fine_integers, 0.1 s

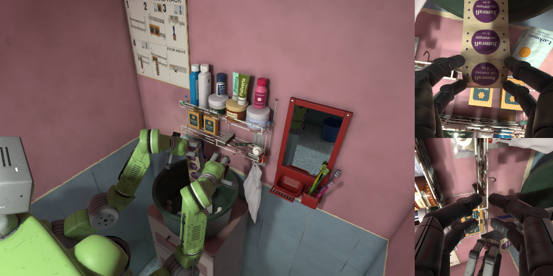R 576 -301 1450, 96 5 -28, -28 5 -96, 7, tips 19 -9 147, 18 13 147, -18 16 146, -18 -17 146. L 638 -135 1424, 78 -14 -61, 10 99 -10, 47, tips 18 32 146, 18 -31 146, -18 -31 147, -18 35 147. Base. Camera -88 -542 2055, 75 34 -57, 41 -91 -1
57576,-30117,144964,-13859,14081,-9866,653,1864,-903,14683,1842,1350,14651,-1842,1619,14633,-1842,-1656,14626,63819,-13472,142415,569,22325,-1697,4708,1848,3166,14641,1842,-3142,14642,-1842,-3116,14650,-1842,3465,14669,0,0,0

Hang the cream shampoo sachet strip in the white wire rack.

57594,-30095,144965,-13858,14078,-9871,0,1864,-453,14683,1842,850,14651,-1842,1219,14633,-1842,-1256,14626,64003,-14057,148484,1278,20042,-1522,3224,1848,1928,14341,1842,-1293,14141,-1842,-1215,14145,-1842,1484,14249,-1,-3,-1
